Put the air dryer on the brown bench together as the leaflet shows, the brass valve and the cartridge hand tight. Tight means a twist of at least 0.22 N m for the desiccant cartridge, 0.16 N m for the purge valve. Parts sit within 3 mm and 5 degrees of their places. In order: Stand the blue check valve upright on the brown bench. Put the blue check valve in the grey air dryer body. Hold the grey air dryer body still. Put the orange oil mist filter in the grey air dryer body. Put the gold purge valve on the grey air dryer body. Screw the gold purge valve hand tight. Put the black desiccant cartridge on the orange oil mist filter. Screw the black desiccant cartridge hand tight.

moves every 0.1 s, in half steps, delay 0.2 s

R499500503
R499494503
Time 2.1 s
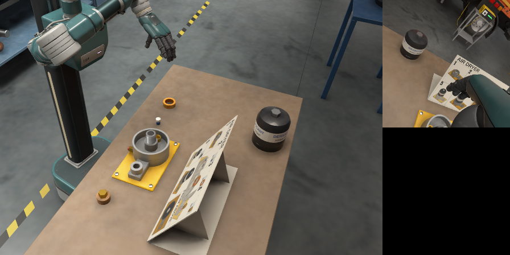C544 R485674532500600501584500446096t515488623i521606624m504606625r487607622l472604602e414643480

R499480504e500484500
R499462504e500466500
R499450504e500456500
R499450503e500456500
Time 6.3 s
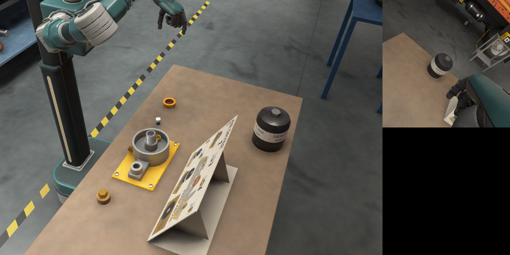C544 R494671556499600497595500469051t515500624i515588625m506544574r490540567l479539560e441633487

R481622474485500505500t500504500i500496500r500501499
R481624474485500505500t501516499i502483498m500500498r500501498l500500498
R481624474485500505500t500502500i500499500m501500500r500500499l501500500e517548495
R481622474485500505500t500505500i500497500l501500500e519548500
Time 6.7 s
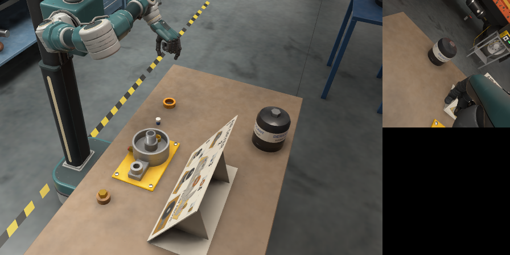C544 R490697549495599486595500469033t515512624i515578625m506544574r490540566l479539560e445644484

R481622474485500505500t500496500i499508501m500500501r500500501l500500501
R481622472485500505500
R481618474487500504500
R482608476488500502500t500499500
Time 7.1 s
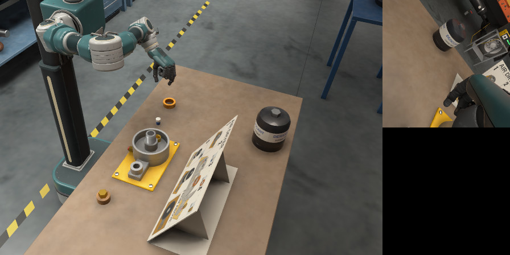C544 R487724543491597475595501469028t515517624i515576625m506544574r490540566l479539559e449656484

R486584481492500500500
R490558488494500502500
R494530495
R498510501
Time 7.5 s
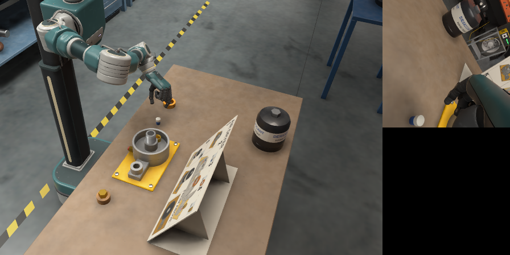C544 R483746537489594468595500469031t515515624i515578626m506544574r490540566l479539560e452666485

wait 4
R499498503
hold
hold
R498514501t500503500i500497500
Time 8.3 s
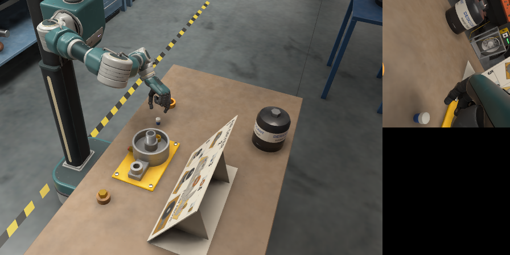C544 R483747537489594468595500469031t515515624i515578626m506544574r490540566l479539560e452667485

R497530499t500505500i500495500
R497544497t500505500i500495500
R499550498t500504500i500495500
R498544501t500504500i500495500
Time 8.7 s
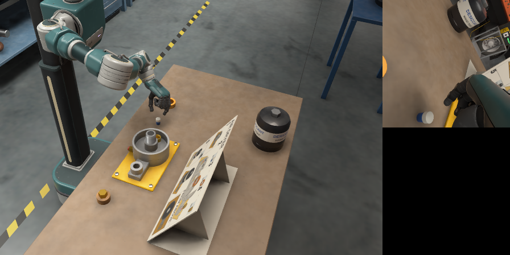C544 R483753536489594468595500469024t516519624i515574626m506544574r490540566l479539560e452671485

R499532503i500494500
R499516503t500504500i500494500
Rt500504500i500494500
R499500503t499504500i500494500
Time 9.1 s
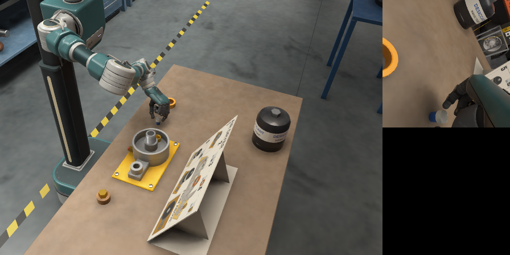C544 R483760536489594468595500469017t516523624i515567626m506544574r490540566l479539560e453675487

Rt499504500i500494500
Rt499504500i500494500
Rt500504500i501494500
Ri501496498
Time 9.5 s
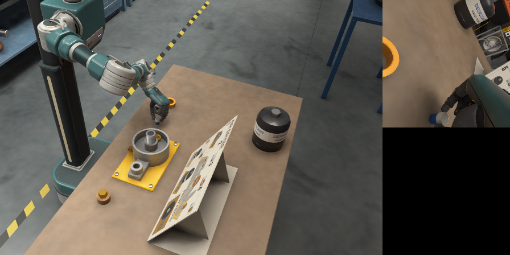C544 R483760536489594468595500469009t515528625i515560626m506544574r490540566l479539560e453675487

Rt501508498i501491497m500500498r500500498l500500498
Rt502514496i502487495m500500497r500500497l501500497
Rt502515495i502486495m500500497r500500497
Rt502516496i503485495m500500497r500500497l501501497
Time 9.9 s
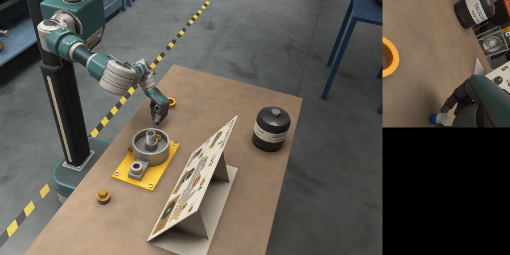C544 R483760536489594468595500469007t515529624i516559626m506544572r490540564l479539557e453675487

Rm500500497r500500497
R498496501m500500497r500500497l500500498
R499478496500502500500m500500497r500500497l500500498
R501456489500504500500
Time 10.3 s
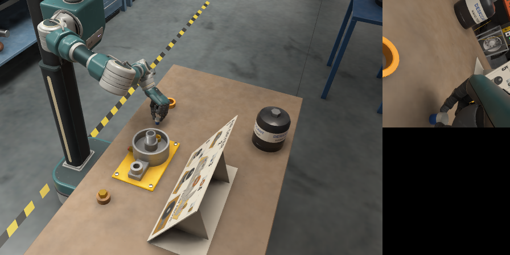C544 R483760536489594468595500469007t515530625i517559626m506544568r490540560l479540554e453675486

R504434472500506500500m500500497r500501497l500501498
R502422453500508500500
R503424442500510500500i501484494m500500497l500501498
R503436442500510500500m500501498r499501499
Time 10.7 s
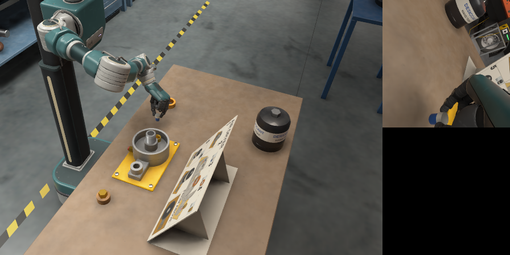C544 R484745528488594469593500464007t515530625i517559626m506544565r490541557l479541552e447666480

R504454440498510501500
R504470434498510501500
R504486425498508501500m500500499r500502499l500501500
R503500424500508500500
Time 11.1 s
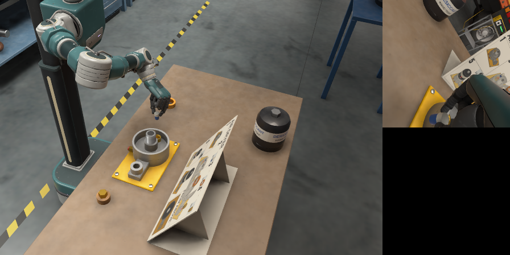C544 R485737513485594469590500457000t516538623i517549623m506545563r490542557l478541551e435659471

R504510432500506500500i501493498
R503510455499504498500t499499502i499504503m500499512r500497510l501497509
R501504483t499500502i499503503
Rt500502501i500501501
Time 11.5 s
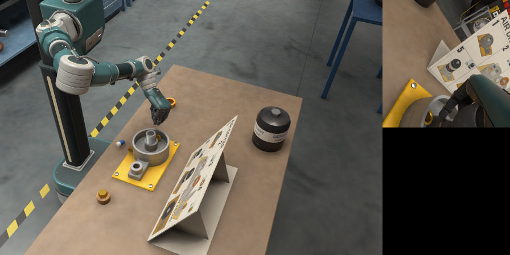C544 R485738501484594470589500454000t515537624i517551625m507543569r490541562l479539556e425660465

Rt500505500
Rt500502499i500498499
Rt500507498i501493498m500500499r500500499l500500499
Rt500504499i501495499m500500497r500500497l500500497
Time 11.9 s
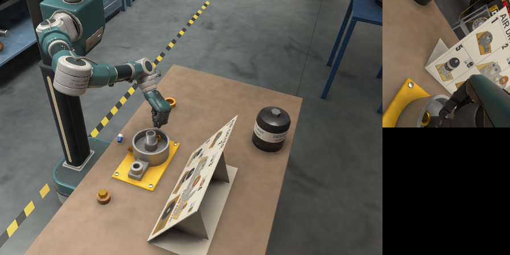C544 R486738501484594470589500454000t515539625i517552625m506544574r490540566l479539560e425660465

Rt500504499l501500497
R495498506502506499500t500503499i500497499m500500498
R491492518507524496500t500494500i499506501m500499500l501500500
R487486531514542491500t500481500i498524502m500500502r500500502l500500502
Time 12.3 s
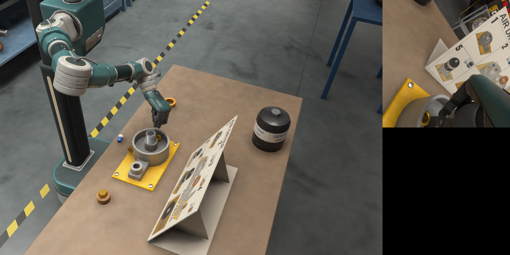C544 R485738501484594471588500453000t515539625i517551625m506544572r490540563l479539557e425660465

R482484537515552487500t500476500i498529500m500500503
R480484536514558485500i499522499r500500502
R477488534514560483500i500511497l500500501
R477490534513558481500r500500501
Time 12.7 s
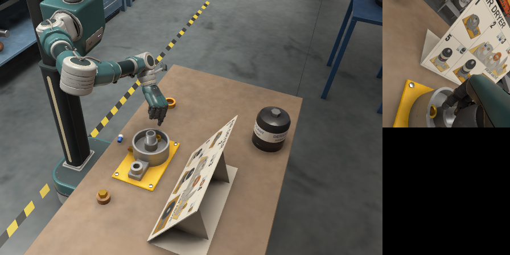C544 R481735509486598489561500421030t515516625i515577626m506544574r490540565l479539559e429661467

R476492531510558480500e524492517
R474494529509558481500t500499500e529466525
R474494529504558480500e531464526
R471498528502560479500e535472531
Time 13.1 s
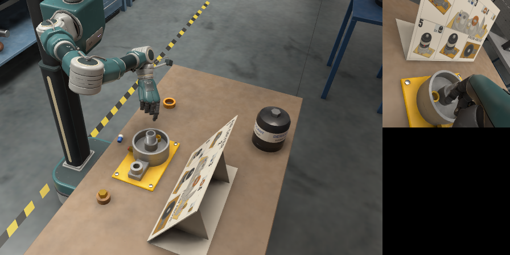C544 R477734516499600500522500402033t515513625i515580626m506544574r490540566l479539560e435660471

R470502524502560479500e531470530
R467504521499558477500e528480529
R466506519495558478500e531484532
R466510517493560479500e534490533
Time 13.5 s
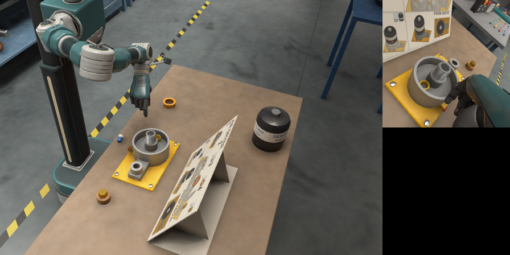C544 R471734521515599497479500402034t515513625i515580626m506544574r490540566l479539560e442654478

R469512514491560480500e530506528
R468516512490558480500e527514527
R468518510486558483500e529502533
R467518508484560484500e529506531
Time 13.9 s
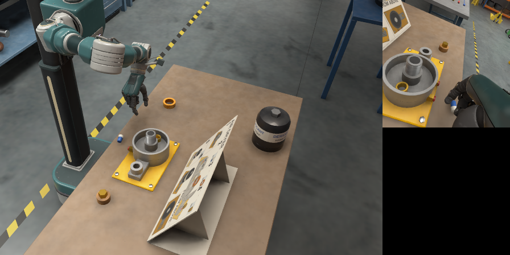C544 R464738523525595481439500421034t515513625i515580626m506544574r490540566l479539560e449654485

R468518506483560485500e521520521
R470522503481558487500e517530514
R471524501480558490500e514532510
R471524501480558490500
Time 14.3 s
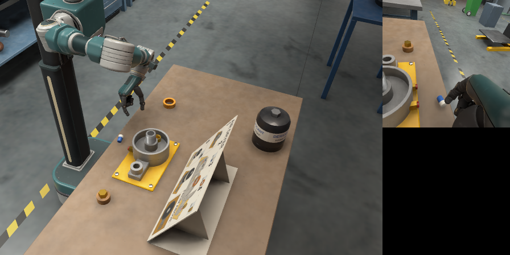C544 R457742522521588458411500454034t515513625i515580626m506544574r490540566l479539560e455658490

R470528499479558492500
R470528499478556496500
R470526497480554498500
R472522498483544499500
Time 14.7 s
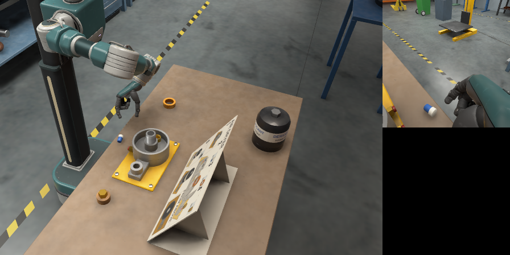C544 R451747521505580441400500491034t515513625i515580626m506544574r490540566l479539560e456665491

R483514499492524500500
hold
R499498503500500500500
hold
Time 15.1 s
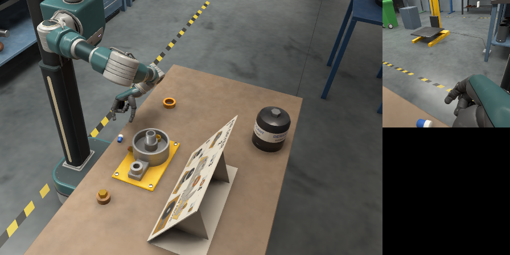C544 R447750520492576435401500511034t515513625i515580626m506544574r490540566l479539560e456669490

R499502498t500504500i500496500
R498512486500500500500t500505500i500495500
R495524472500502500500t500505500i500495500
R494532462t500505500i500494500
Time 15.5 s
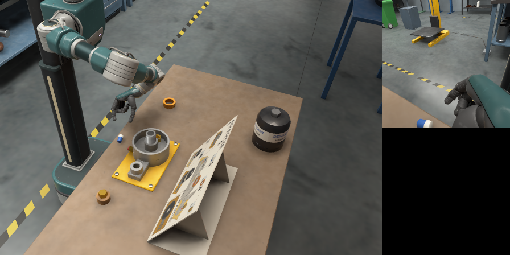C544 R447751519493576435401500511029t515516625i515577626m506544574r490540566l479539560e455669489

R494538460500502500500t500504500i500494500
R495540472t500504500i500494500
R498538486t500505500i500494500
R499534496t500505500i500494500
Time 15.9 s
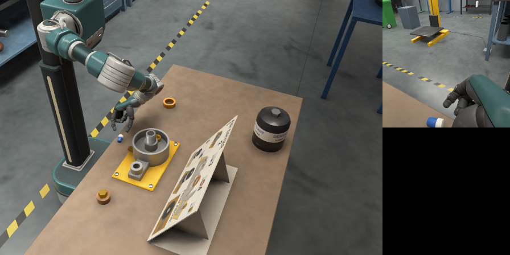C544 R446759511491576435401500513020t515521625i515570626m506544574r490540566l479539560e452673485

R498528501t500505500i500494500
R499514503t500505500i500494500
R499504503t500505500i501494500
Rt500505500i501493500
